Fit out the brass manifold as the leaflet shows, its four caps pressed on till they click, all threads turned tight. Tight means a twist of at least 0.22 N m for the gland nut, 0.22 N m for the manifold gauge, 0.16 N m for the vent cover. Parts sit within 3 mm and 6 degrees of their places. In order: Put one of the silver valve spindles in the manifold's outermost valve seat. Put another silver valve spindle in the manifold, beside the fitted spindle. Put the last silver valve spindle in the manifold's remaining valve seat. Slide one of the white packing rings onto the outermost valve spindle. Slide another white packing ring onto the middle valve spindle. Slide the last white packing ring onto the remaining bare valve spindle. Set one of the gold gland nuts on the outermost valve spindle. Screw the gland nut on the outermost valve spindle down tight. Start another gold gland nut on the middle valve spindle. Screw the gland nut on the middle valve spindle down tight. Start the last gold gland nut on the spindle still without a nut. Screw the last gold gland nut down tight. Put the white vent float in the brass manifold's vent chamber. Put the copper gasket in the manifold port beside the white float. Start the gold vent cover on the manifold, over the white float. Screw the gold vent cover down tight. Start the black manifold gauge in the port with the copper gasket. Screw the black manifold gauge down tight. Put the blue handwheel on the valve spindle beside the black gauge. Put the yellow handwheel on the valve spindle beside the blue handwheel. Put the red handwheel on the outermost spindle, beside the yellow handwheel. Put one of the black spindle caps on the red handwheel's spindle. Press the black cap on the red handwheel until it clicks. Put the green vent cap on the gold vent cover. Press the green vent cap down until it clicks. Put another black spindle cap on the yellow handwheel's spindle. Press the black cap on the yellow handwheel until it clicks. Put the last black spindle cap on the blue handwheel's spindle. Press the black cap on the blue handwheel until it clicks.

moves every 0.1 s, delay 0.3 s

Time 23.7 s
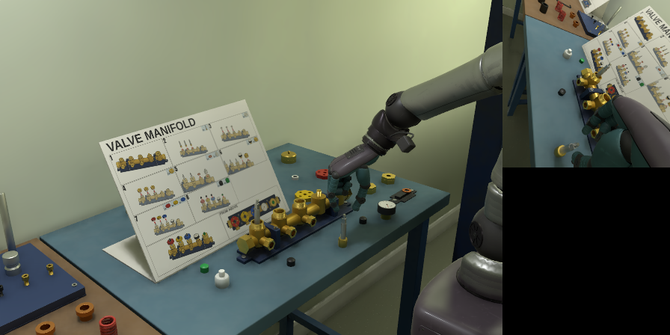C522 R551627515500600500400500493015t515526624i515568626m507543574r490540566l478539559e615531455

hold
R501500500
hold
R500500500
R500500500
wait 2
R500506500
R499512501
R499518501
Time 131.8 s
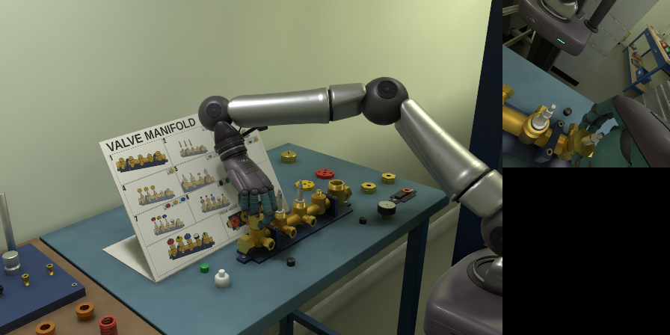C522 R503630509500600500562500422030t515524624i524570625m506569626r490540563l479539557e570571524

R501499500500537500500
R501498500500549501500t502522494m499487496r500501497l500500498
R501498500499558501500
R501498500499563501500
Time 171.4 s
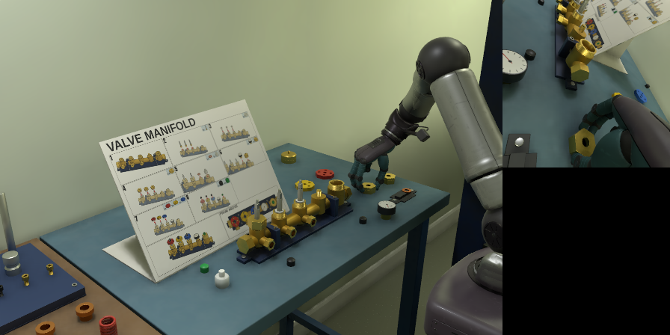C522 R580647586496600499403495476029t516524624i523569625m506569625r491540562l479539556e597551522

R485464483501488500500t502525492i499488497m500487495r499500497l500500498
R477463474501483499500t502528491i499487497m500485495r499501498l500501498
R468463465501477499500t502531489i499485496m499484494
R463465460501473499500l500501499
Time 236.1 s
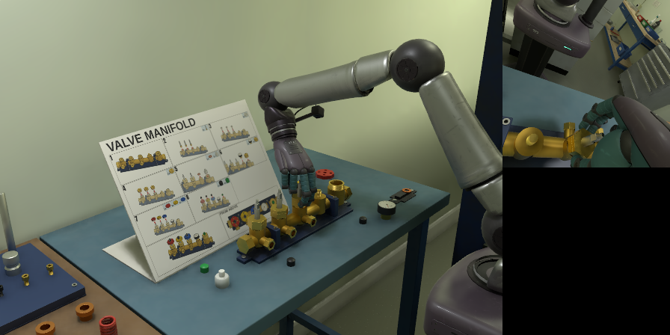C522 R528630533500600500536500407033t515521624i523570626m506570626r490540566l478539559e579549507

Rt502521494i499490497m500490496r500500497l501500497
Ri499489497m500488496r500500497
R502499500500505500500r500500497l501500498
R502498499500512500500r500500497l500500498
R502498500500523500500t501520495r500500497l500500498
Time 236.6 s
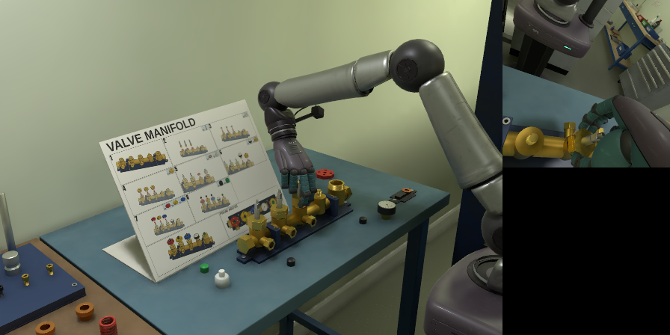C522 R528630534500600500536500407030t515524624i524569625m507569625r490540562l479539556e579549507

R501498500499533501500
R501498500499546501500t502520495m499489496r500501497l500501498
R501498500499555501500
R501498500500561501500e527478476
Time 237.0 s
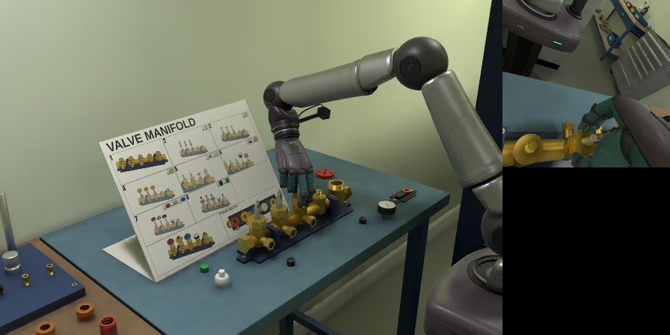C522 R528630534500600501513501401029t514524624i524568625m507569625r490540559l479539554e582547506

R500498500500563500500t503520495r500501499l500501499
R500498500500564501500
R500498500499564501500
R501499500500564501500r499501499l500501499
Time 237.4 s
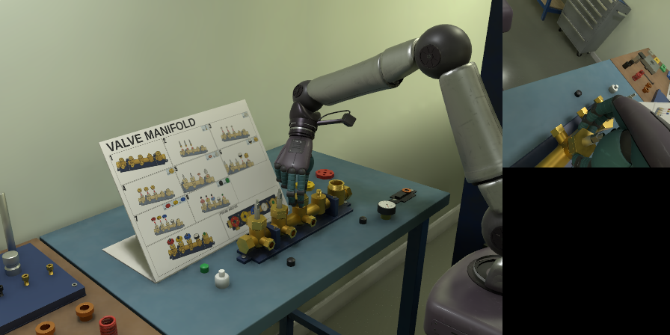C522 R528630534500600501447501415029t514524624i524568625m507569625r490541557l478540552e591540499

R501499500500562501500
R501498500500557501500
R502498501500552501500
R502499501500546500500
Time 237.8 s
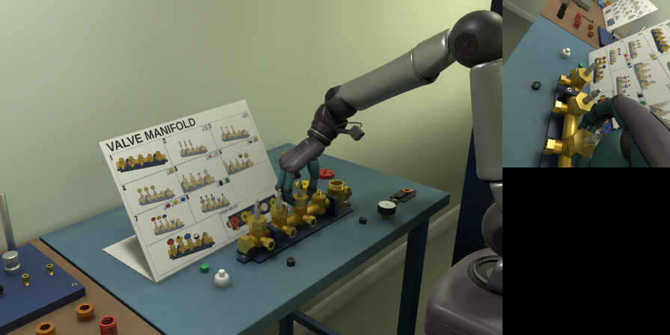C522 R528630534501600500405501468029t515523624i524567625m507568625r490542556l478541551e600535489

R502498500501539500500t504521494r500501500
R501498500501533501500e505498482
R501498500501530501500
R501498500501529501500
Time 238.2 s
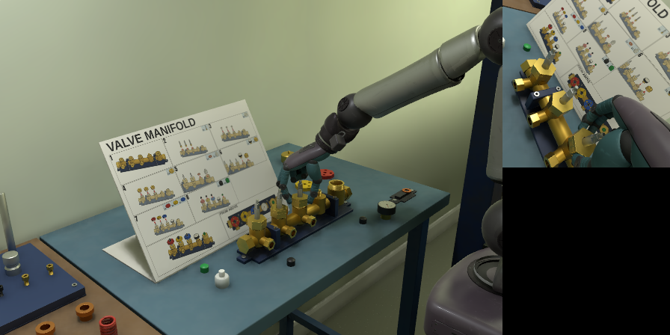C522 R528631534501600499404501529029t515524624i524568625m507569625r490542556l478542551e608531479

R501498500501530500500
R501498500501530500500
R501498500501530500500e484503478
R501498501501532500500
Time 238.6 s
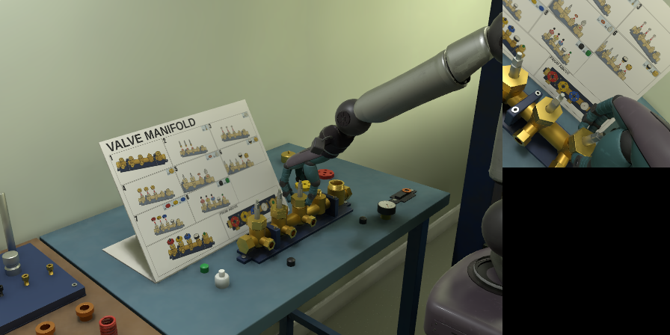C522 R528631534500600499424500565029t516525624i524568625m507569625r490543556l478542551e609531472

R501498501500541500500
R501498501500552500500
R501498501501560499500e445524460
R501498501501563499500
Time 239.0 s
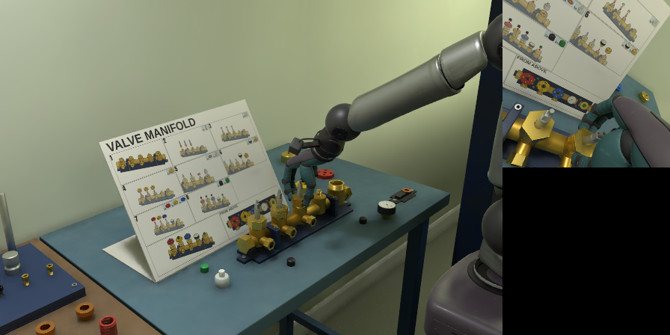C522 R528631534499600499449501586029t516525624i524568625m507569625r490543556l478542551e605531466

R501498501501564499500
R502498501500564499500
R502498500500564499500
R502498500500564499500
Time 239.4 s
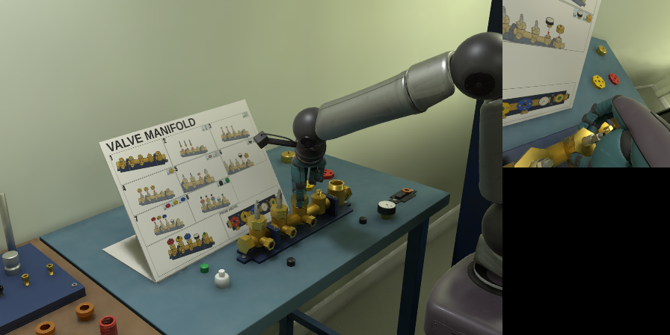C522 R528631534499600500527501596029t516524624i524568625m507568625r490543556l478542551e583541451

R502498500499564499500
R502498500499563499500
R502498500498556499500
R502498500498547499500
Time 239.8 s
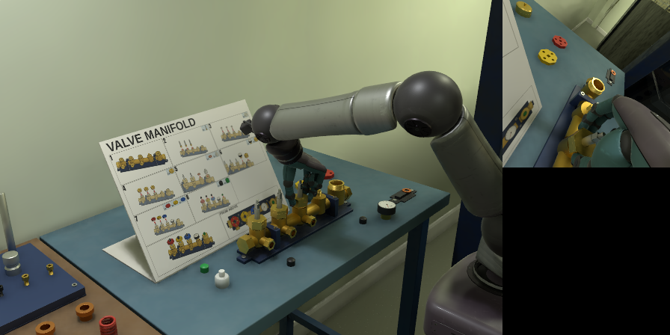C522 R528631534499600501586501551029t516524624i524568625m507568625r490543556l478542551e563555452

R502498500499530500500
R502498500499515500500
hold
hold
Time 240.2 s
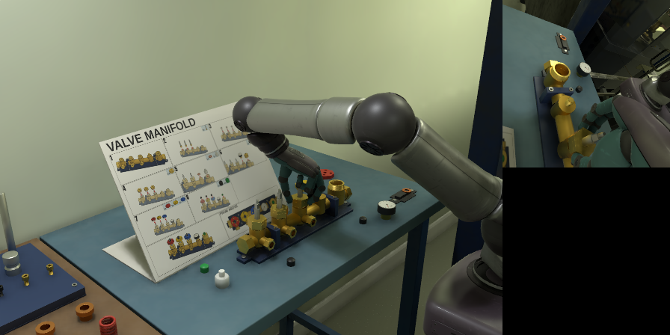C522 R528631534499600501600501495029t515524624i524568625m507569625r490543556l478542551e553564462

hold
hold
hold
R502497500
hold
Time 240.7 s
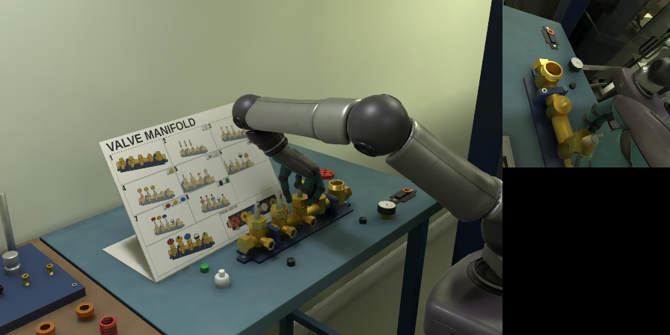C522 R528631534499600500600501491029t516524624i524568625m507568625r490543556l478542551e552564463

hold
R502497500500499499500t501511498i499495499m499494498
R502497500500496499500t500501500i500499500m500499500
R502497500500488500500t500498500i500502500m500502500
R502498500500477500500t500497500i500504500m500504500
R502498500500461500500t500494500i500507500m500509500r500499502l500499501
R501500500500447500500t500493500i500508500m500507500r500498503l500499504
R501499500500438500500t500496500i500504500r500497504l501498506
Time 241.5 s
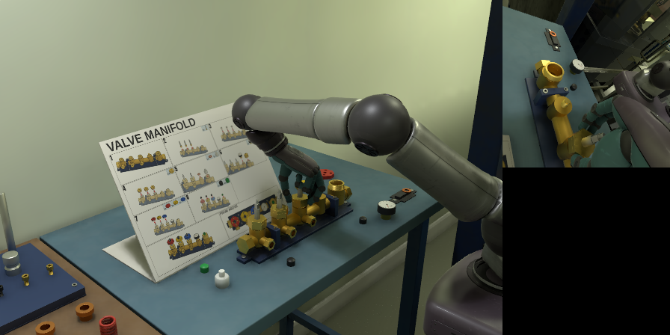C522 R528630534500600500600500496033t516522624i524570625m506570626r490543556l478542551e553563462

R501499500501434500500t500499500r500499506l501500504
R501499500501433500500r500500504l500500502
R501500499501433500500r500500502l500500502
R501500499501433500500r500500502
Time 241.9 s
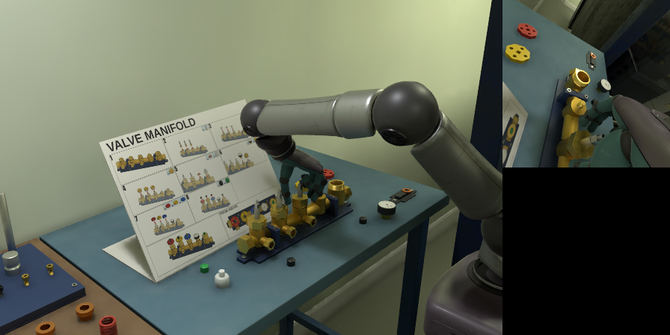C522 R528630534499600499582501558047t515515624i524578625m506578626r490540560l478540555e567551452

R500500499501433500500r500500502
R500500499501436501500r500500502l501500501
R500501498500440501500r500500502
R501500499500448501500
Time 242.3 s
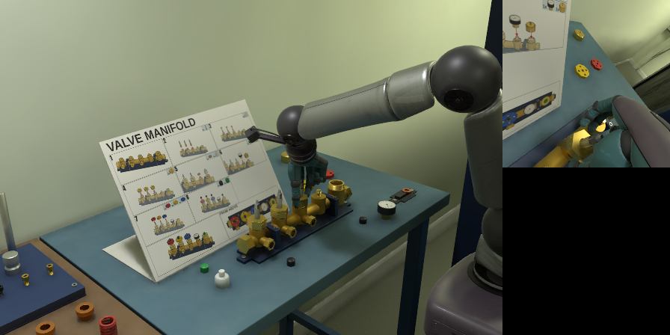C522 R528630534500600499515501599047t515515624i524577625m506578626r490540564l478540558e589538454

R501499499501458501500l500499501
R501498500501466501500
R501498500501470501500
R502498501500471501500
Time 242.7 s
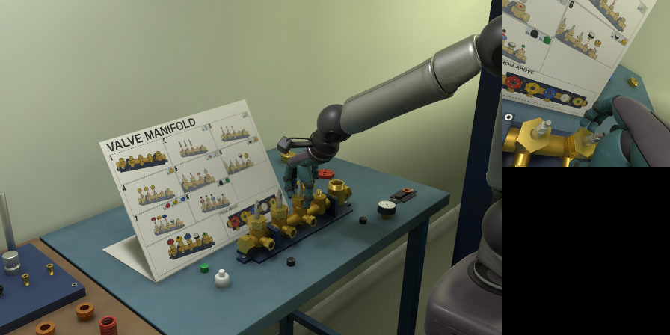C522 R528630534501600499448501585047t515516624i524577625m506578626r490540566l479540559e605531467

R502498501500470501500
R501499500500470501500
R500499500500469501500
R500499500500469501500
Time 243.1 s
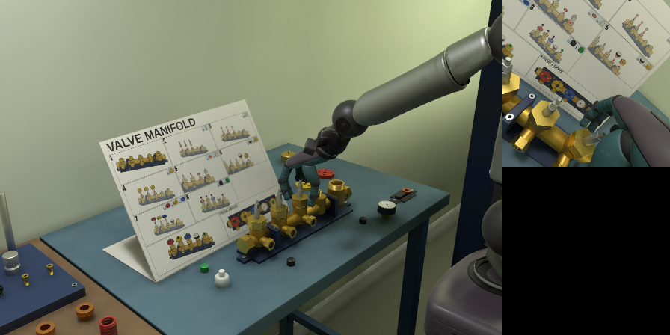C522 R528630534501600500421501561047t515516624i524577625m506578626r490540566l478539559e610531473

R501499500500463501500
R501499499500455501500
R501499499500447501500
R500499500500440501500
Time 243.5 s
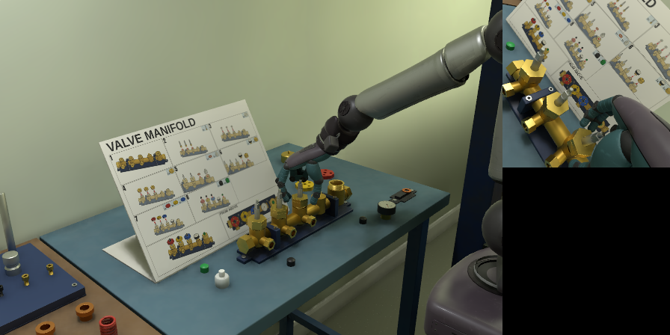C522 R528630534500600500404500528047t515516624i524577625m506578626r490540566l478539559e608531478

R501499500500436500500
R502500500500433500500e463520540
R503500500500433500500
R503500499500433499500
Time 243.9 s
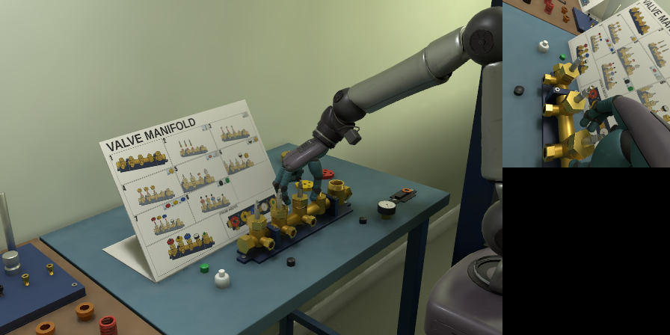C522 R528630533500600500406500465047t515516624i524577625m506578626r490540566l478539559e599535490

R503500500500433499500
R503501500500433499500
R502501500500437499500e469524515
R502500500500447499500
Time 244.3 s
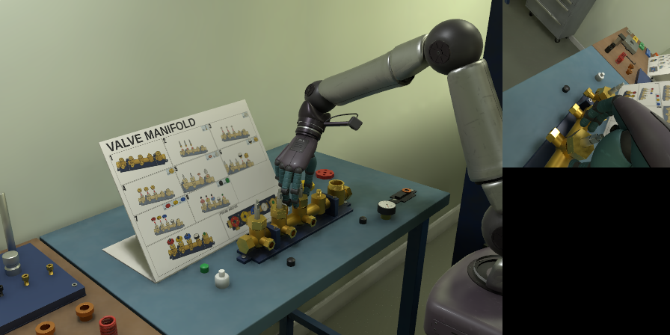C522 R528630533499600501460500408047t515516624i524577625m506578626r490540566l478539559e588542502

R501499500501461498500
R502499500501478498500
hold
R502500500
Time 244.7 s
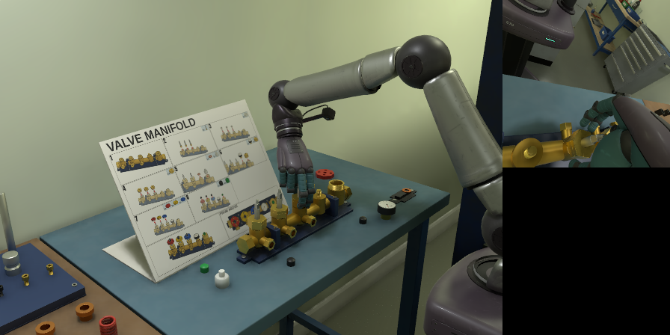C522 R528630533498600499524500403047t515516624i524577625m506578626r490540566l478539559e581548506

hold
hold
hold
hold
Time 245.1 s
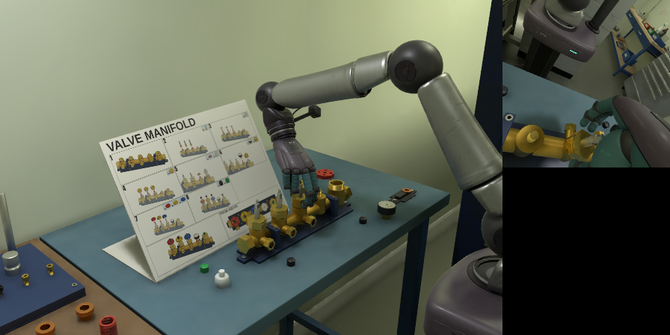C522 R528630533500600500543500409047t515516624i524577625m506578626r490540566l478539559e578550506

R501501500
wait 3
Rt500504500i500497500m500496499
R501499500t500505500i500495500m500494499
Ri500495500
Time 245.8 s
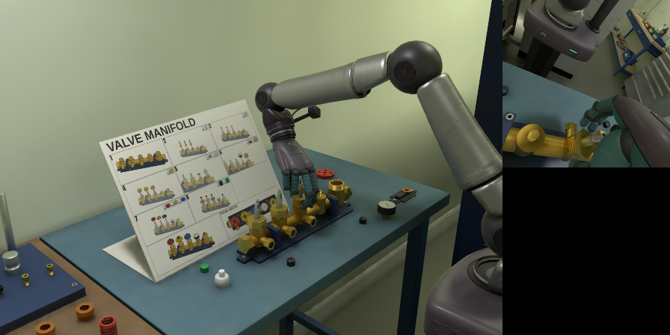C522 R528630533500600500542500409047t515516624i524577625m506578626r490540566l478539559e578550506

Rt500504500i500495500m500495500
Rt499504500i500495500m500496500
Rt499504500i500496500m500496500
Rt500499500i500495500m500501500
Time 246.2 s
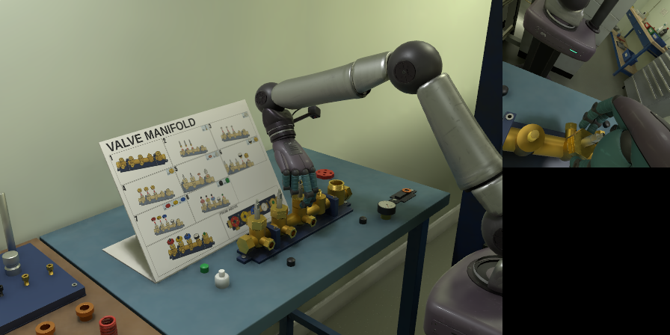C522 R528630533500600500542500409037t516520624i524572625m506572625r490540566l478539559e578550506

Rt500506499i499498499m500497499r500500499
Rt501515497i499494499m500493498r500500497l501501498
Rt502523494i499491497m499490497
Rt502521494r500500497l501500497
R501499499500504501500t501521494i499489497m499489496r500500497l500500498
R501499499500510501500r500500497l500500498
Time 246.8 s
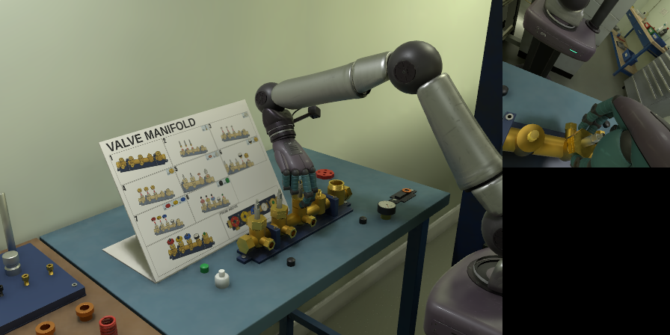C522 R528630533500600500542500409031t515523624i524569625m507569625r490540565l479539559e578550506

R501498499500521500500r500500497l500500498
R501499500500530500500
R501499500499542500500m500489497r500501497l500501498
R501499500499553501500e522482488
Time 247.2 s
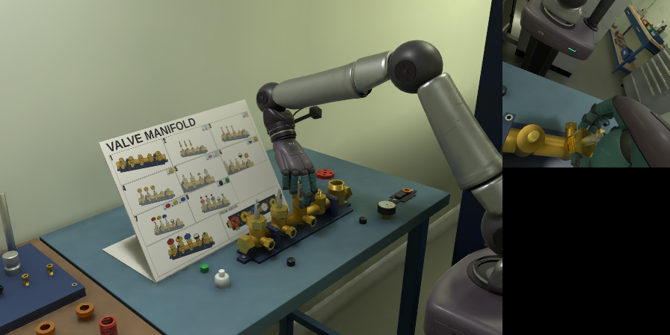C522 R528631534500600500536500407029t515524624i524568625m506569625r490540561l479540555e579549506

R501498500499561501500r500501498l500501498
R500498499500564501500
R500498499500564500500t503521495r500501498l500501498
R500498500500564500500
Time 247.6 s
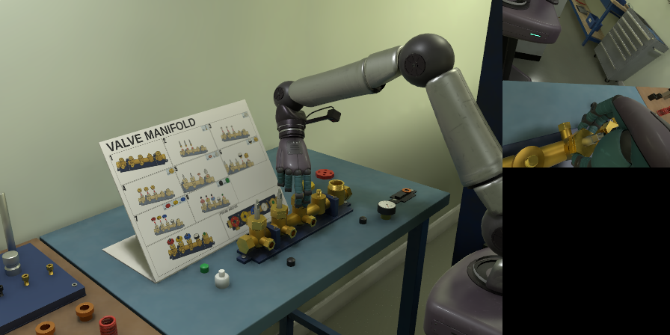C522 R528631534500600500494500400029t515524624i524567625m506569625r490541558l478541553e584546504

R500498500500564501500
R501498500500564501500
R501498500500562501500
R501498500500558501500
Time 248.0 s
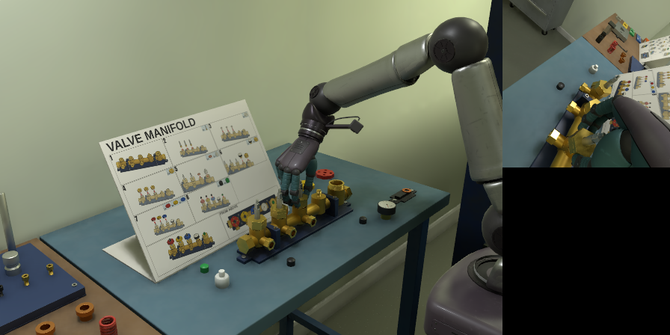C522 R528631534501600500419501441029t515524624i524567625m506568626r490542556l478542551e597536491

R501498500501551501500
R501498500501542501500
R501499500501535501500
R501499500501530501500
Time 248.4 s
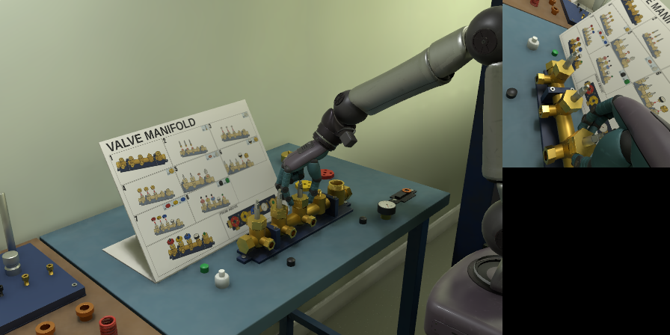C522 R528631534501600499401501511029t514524624i524567625m506568626r490542556l478542551e607531479

R501498500501529500500
R501498500500529500500
R501499500500529500500e491501482
R501499501500530501500t504520494i498489497m499489495r499501500
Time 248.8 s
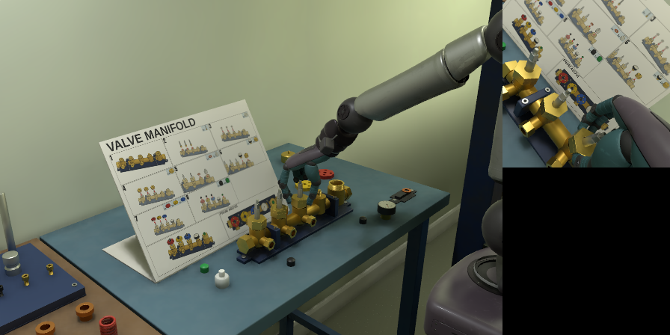C522 R528631534500600500414500551028t514524624i524567625m506569626r490542556l478542551e609531474

R501499501501530501500
R501499501501537500500
R501498501501547500500
R501498501501557500500e449520457
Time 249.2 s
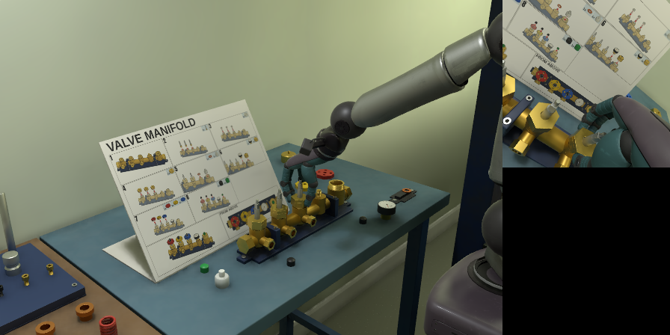C522 R528631534500600499433501575028t514525624i524568625m506569626r490542556l478542551e607531470

R502498501501562500500
R502498500501564500500
R502498500500565500500
R502498500500565500500
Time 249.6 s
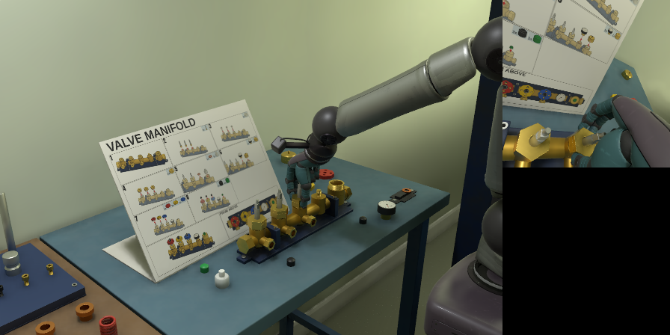C522 R528631534500600499488501599028t516524624i524568625m506568625r489543556l478542551e591537455

R502498500500565499500
R502498500499565499500
R502498500499565500500
R502498500499560500500
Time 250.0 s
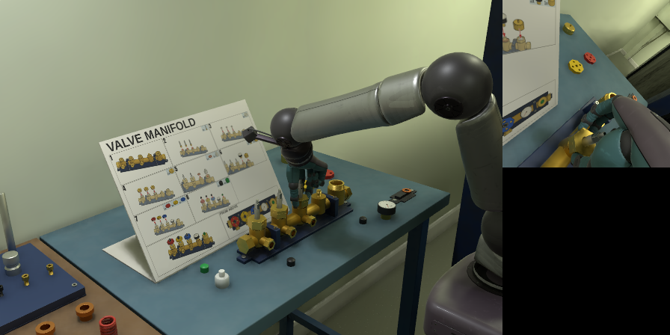C522 R528631534499600500553500584029t516524624i524568625m506568625r489543556l478542551e574547450

R502498500499552500500
R502498500498537500500
R502498500498521500500
hold
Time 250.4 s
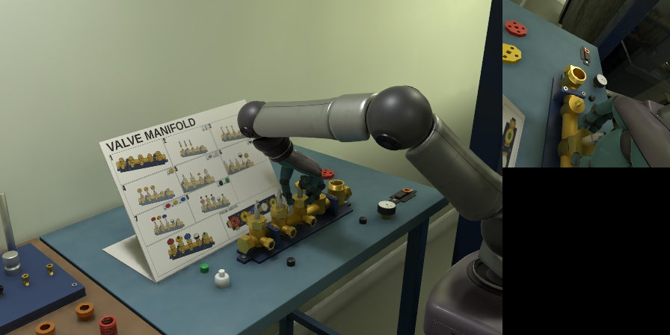C522 R528631534499600501599500516029t516524624i524568625m506568625r489543556l478542551e554562459

hold
hold
R502498500499498500500t501515496i499492498m500492497
R502498500499495500500t500505499i500497499m500497499
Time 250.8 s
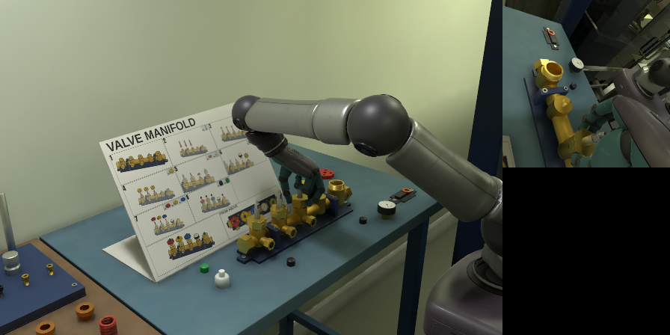C522 R528631534500600501600500491028t516524624i524568625m506568625r489543556l478542551e552564463

R502498500500488500500t500499500i500501500m500501500
R501498500500478500500t500497500i500503500m500503500
R501499500500461500500t500496500i500505500m500505500
R501499500500447499500t499493500i500508500m500508500r500500503l501498504
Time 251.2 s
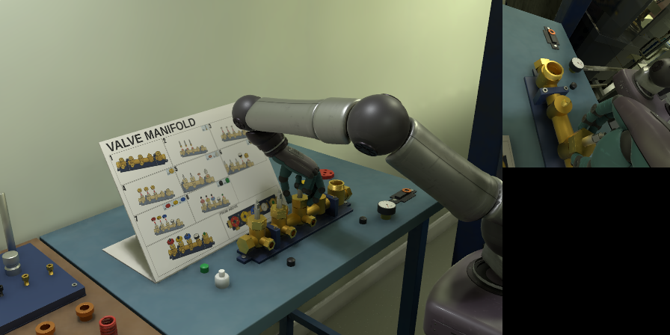C522 R528631534499600500600501494030t516523624i524568625m506569626r489543556l478542551e553563462

R501499500501438500500t499495500i500507500r500499504l500499503
R501499500501434500500i500504500r500498507l501498505
R501500500501433500500i500501500m501501500l500500503
R501500500501433500500t500501500r500501503l500500503
